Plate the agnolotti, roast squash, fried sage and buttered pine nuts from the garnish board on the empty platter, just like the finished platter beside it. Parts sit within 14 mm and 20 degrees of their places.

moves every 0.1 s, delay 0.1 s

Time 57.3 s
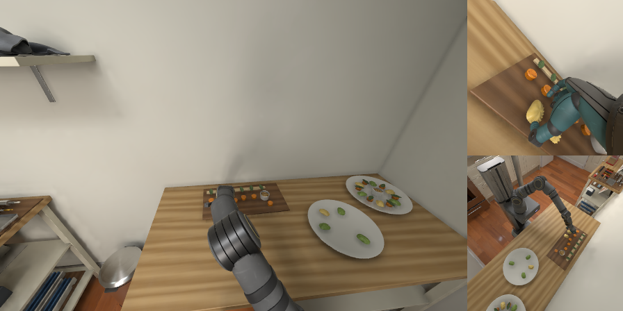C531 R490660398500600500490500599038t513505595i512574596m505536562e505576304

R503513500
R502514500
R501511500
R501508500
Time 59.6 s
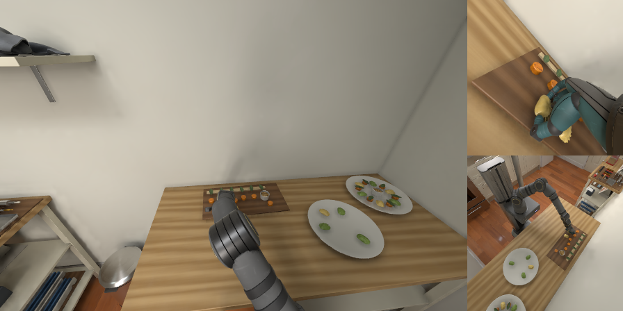C531 R491666398500600500490500599023t513514591i513564591m505536559e505579306

R527472497500503500500
R550475494500507500500
R569484492500513500500
R578491490500518500500m500500501
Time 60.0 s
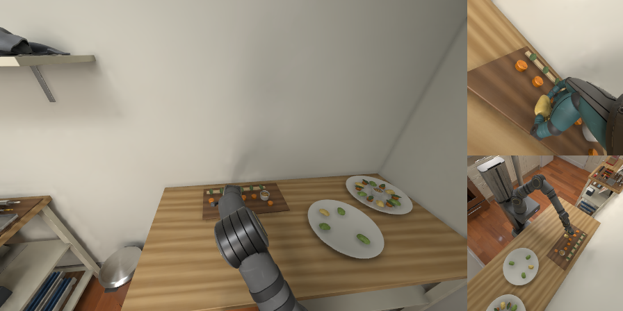C531 R501658397500600500495500600022t513515591i513564592m505536559e508573303

R582497490500522500500
R583499489500525500500
R584500489499527500500m500500501e505499502
R584500489500527500500e504502505
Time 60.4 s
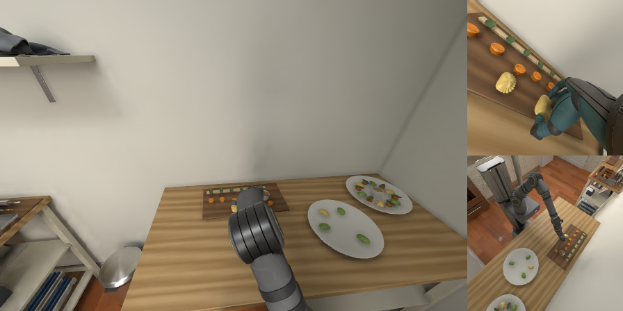C531 R528656394500600500520500598022t513515591i513564592m505536560e515568302

R583500489500527500500m500500501
R584500490500527500500
R583500489500527500500
R583499490500527499500
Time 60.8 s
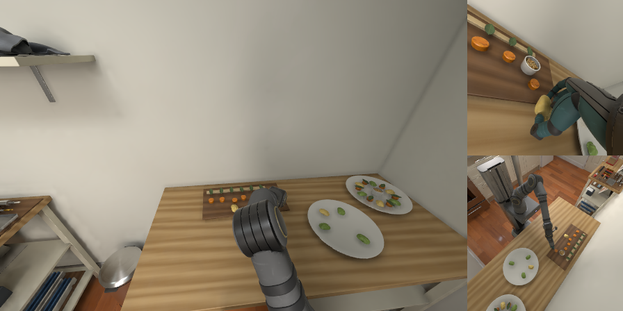C531 R556656390499600500550500587022t513515591i513564592m505536561e517568305

R583499489500527499500
R583500489500527499500
R583500489500526500500
R583500489500526500500
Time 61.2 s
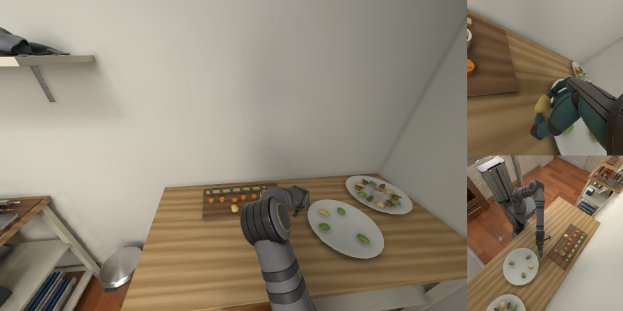C531 R584656387500600500574500567022t513515591i513564592m505536561e521573312

R583500489500526500500
R583500489500527499500e532536529
R583500489500527499500m500500501e538539527
R583500490500526499500e546541523
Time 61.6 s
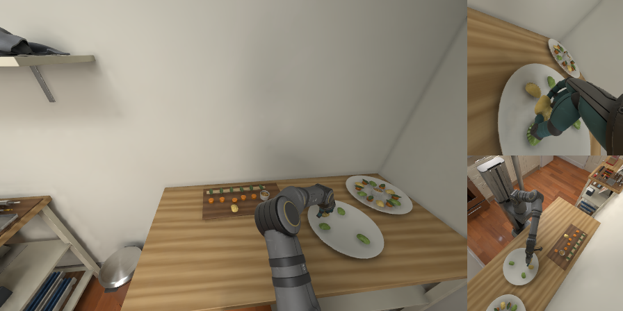C531 R612656383499600500591500541022t513515591i513564592m505536561e531582321

R582502490500523500500
R579507489500519500500
R567515490500513500500
R552521492501507499500
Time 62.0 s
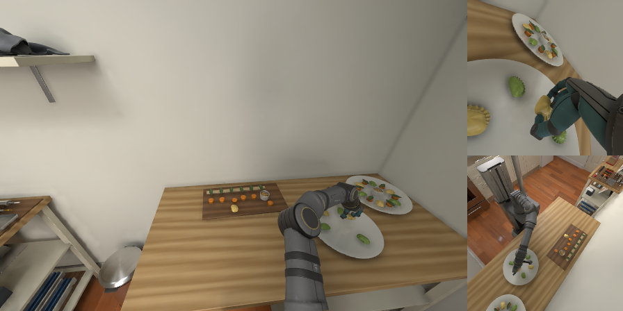C531 R639658380499600500599501516022t513515591i513564592m505536561e548596328

R531522496501503499500
R515520499
R505515500
R501510500
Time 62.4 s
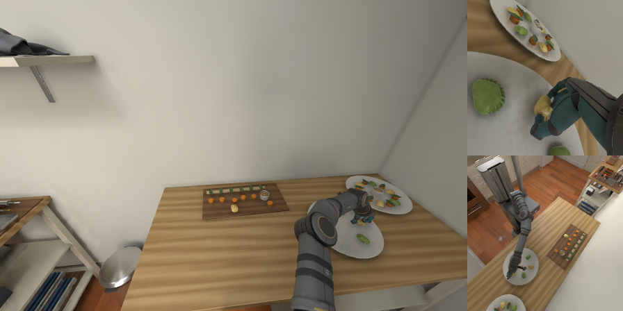C531 R649665378500600500599500511022t513515591i513564592m505536561e561604327

R500505500
hold
hold
hold
